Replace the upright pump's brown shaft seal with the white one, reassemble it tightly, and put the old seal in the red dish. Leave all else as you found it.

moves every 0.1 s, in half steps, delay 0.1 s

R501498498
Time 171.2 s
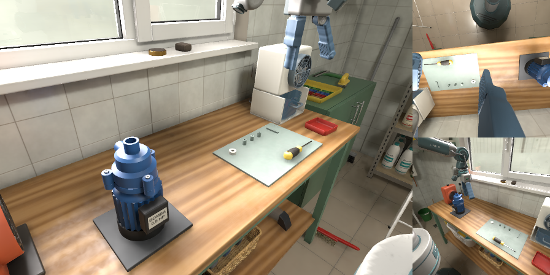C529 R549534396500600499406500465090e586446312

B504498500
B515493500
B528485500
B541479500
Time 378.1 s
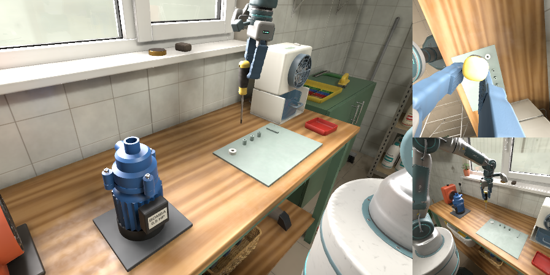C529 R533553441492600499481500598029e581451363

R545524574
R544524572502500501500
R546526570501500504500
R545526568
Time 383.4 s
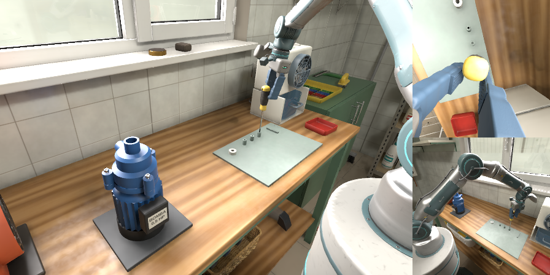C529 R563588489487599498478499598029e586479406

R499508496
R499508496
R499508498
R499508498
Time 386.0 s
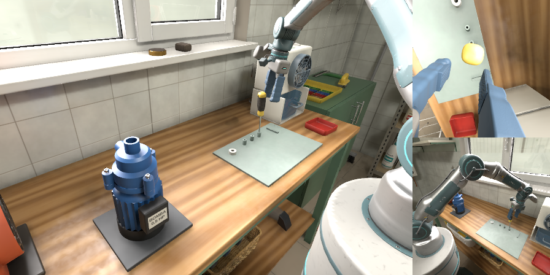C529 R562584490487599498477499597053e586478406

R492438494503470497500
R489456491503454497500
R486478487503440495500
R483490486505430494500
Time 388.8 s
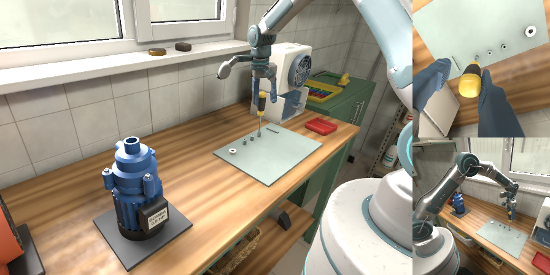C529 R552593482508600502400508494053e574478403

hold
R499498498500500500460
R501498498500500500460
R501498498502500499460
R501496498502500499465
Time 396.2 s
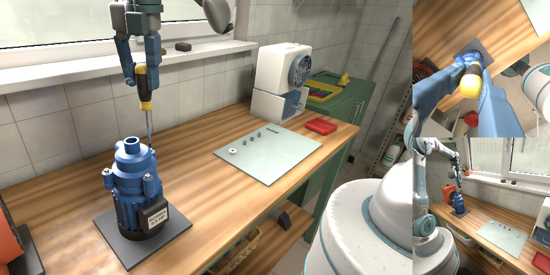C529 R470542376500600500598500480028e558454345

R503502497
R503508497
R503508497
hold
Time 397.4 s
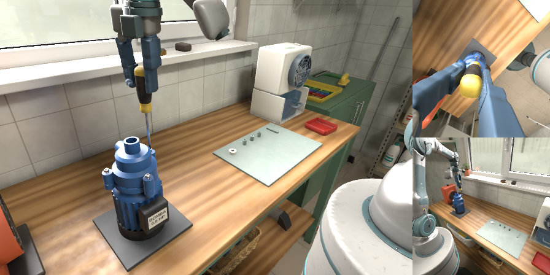C529 R470544375500600500589500455028e557454345

R500498492501538502500
R498498494501538502500
R498498494498538501500
R497498497499540502500
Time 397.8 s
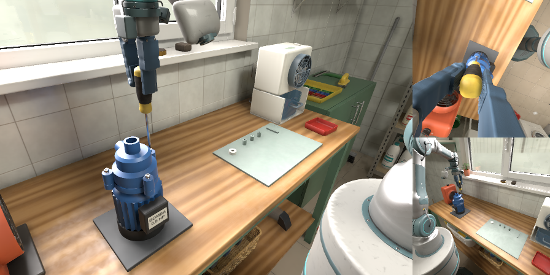C529 R469544374501600501573500432028e557454344

R497498497499540502500
R496498495501538502500
R496498495501538502500
R497498497501538502500
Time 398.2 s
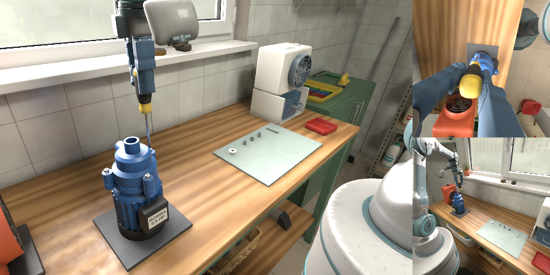C529 R468544373501600500551500414028e555455345

R498498499499538502500
R498498499499538502500
R497498497501538504500
R497498497501538504500
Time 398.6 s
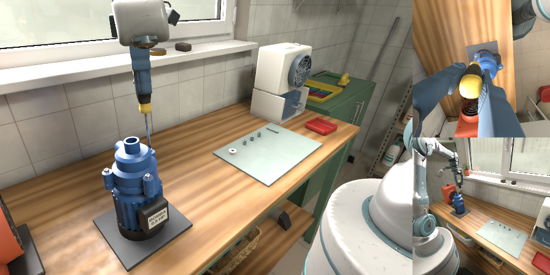C529 R467544373501600500521499402028e554455345

R495498497501538502500
R496498499501540502500
R496498499501540502500
R496498501501538504500
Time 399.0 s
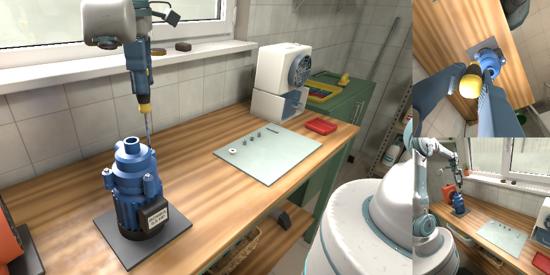C529 R466544373502600500496500400028e553456345

R496498501501538504500
R496498501501538504500
R496498501501538502500
R497498503501538502500
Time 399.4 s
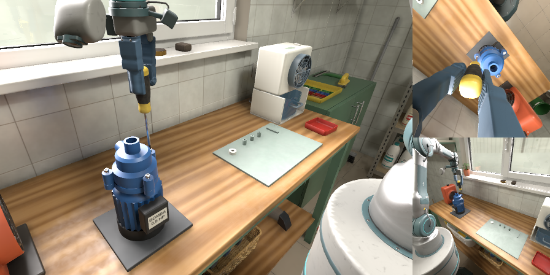C529 R464544373501600500465500406028e552456345

R497498503501538504500
R499498502501542504500
R495498506501556504500
R492498509501572504500
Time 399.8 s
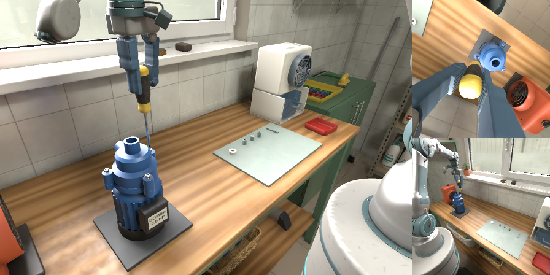C529 R464544374501600500442500418028e551457346

R493498511501580504500
R495498512503582503500
R499498511503582503500
R501498512503582503500
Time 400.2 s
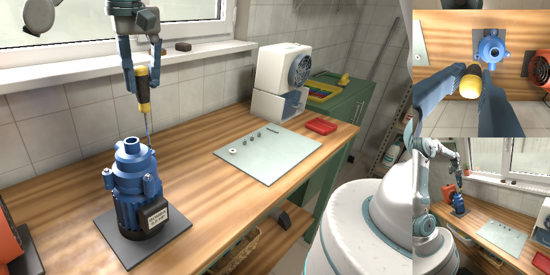C529 R462544376502600499405501468028e549458347

R504498513503582503500
R504498513503582503500
R505498511503582503500
R507498510505582503500
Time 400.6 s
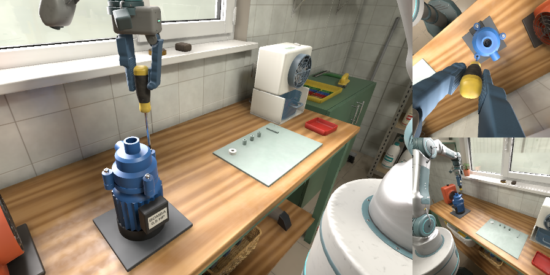C529 R462544379501600498402502520028e549458348

R509498510505582503500
R512498511505580503500
R513498509505580503500
R513498509504582501500
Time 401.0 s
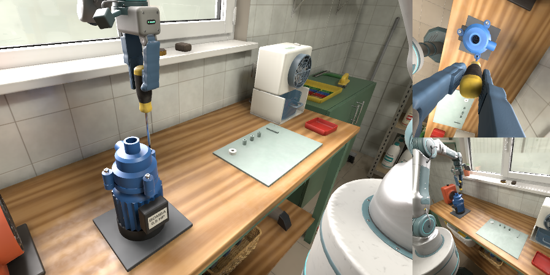C529 R464544381501600498436502577028e551458349

R514498504504582501500
R511498503504576501500
R508498500504548501500
R504498499504520501500
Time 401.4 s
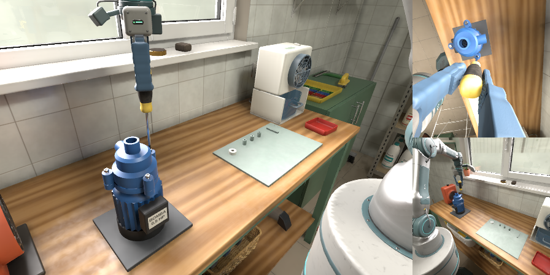C529 R466544381500600498486502599028e552457349

hold
hold
R500498500502482501500
R495498497502460501500
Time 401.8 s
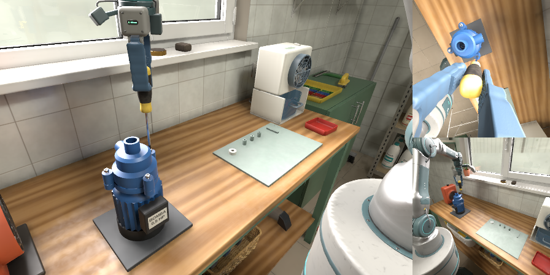C529 R466544381501600499491501600028e552457349

R488498493502424501500
R483498491502396501500
R483498486503380503500
R489498484501378504500
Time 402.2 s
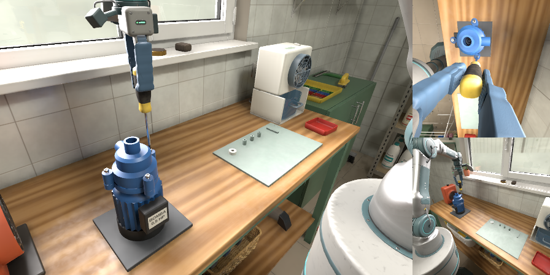C529 R463544380502600500436502577028e549459348

R494498481499378504500
R498498480499378502500
R502498479499378502500
R506498479499378502500
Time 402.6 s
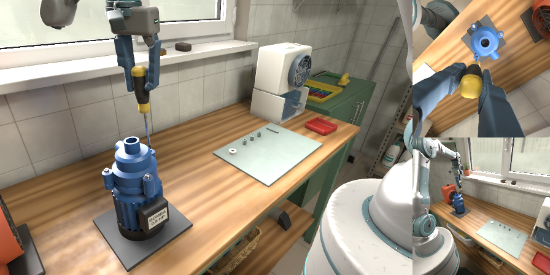C529 R461544377502600500400502510028e549458347

R511498482499378502500
R514498483499378502500
R519498486498378501500
R520498490498384501500
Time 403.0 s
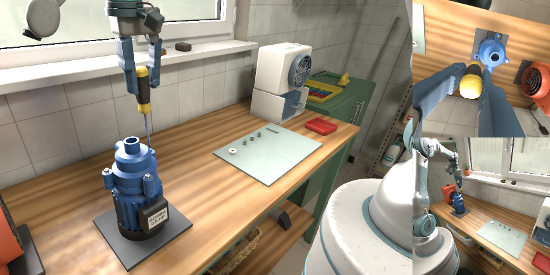C529 R463544373501600501430501429028e552457345

R515498494498416501500
R508498500499450498500
R504498499499466498500
R506498498500470500500
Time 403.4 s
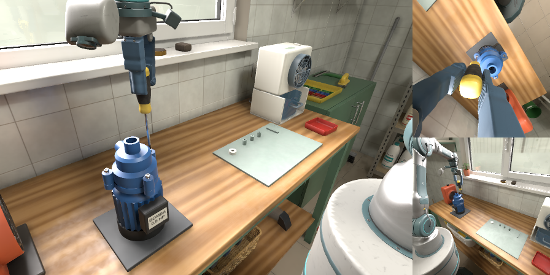C529 R466544372500600500485500401028e554455345

R508498500501470502500
R510498499501470502500
R508498500500470500500
R508498500500470500500
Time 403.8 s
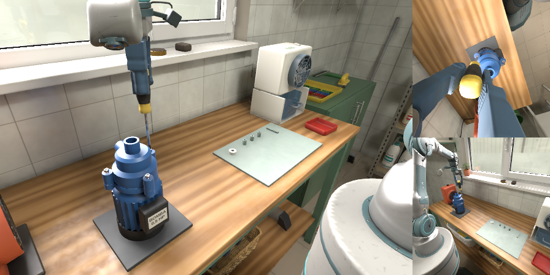C529 R466544373500600500507500400028e554455344

R508498500500468500500
R508498500500468500500
R506498500500470500500
R506498500500470500500
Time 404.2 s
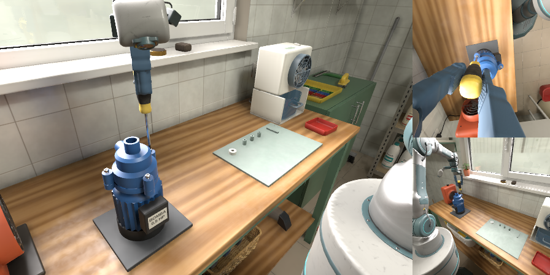C529 R467544373500600500533500405028e555454344

R506498500500470500500
R508498500500470500500
R506498500500470500500
R507498502500470500500
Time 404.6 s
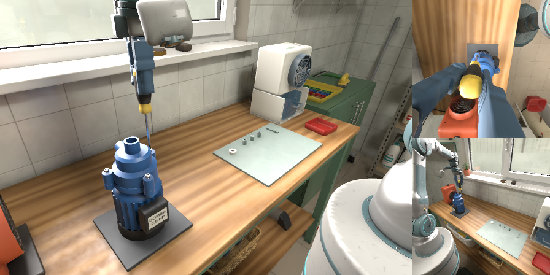C529 R468544373500600500550500413028e556454344

R507498502500470500500
R507498502500470500500
R507498502502470499500
R507498502502470499500
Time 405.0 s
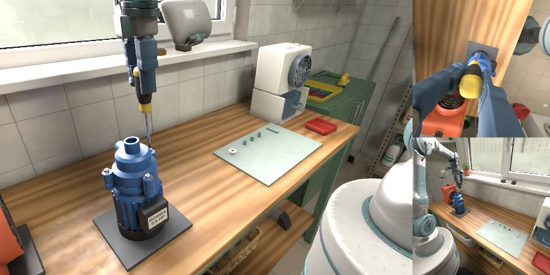C529 R469544374500600499568499427028e556454345

R507498502502468499500
R507498502502468499500
R505498503502470499500
R505498503502470499500
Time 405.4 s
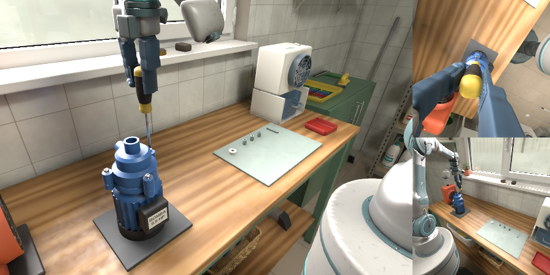C529 R470544374500600500583500444028e557454345

R506498505500470500500
R506498505502470499500
R505498503502470499500
R505498503502470499500
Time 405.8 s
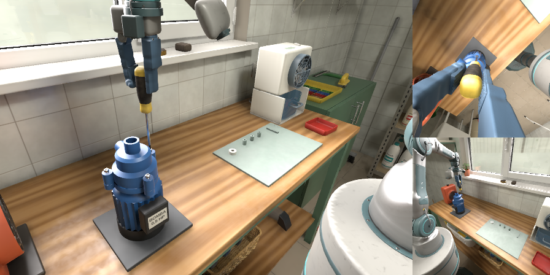C529 R470544375500600499593499464028e557454345

R505498503502470499500
R503498503502470499500
R503498503502470499500
R503498503500472500500
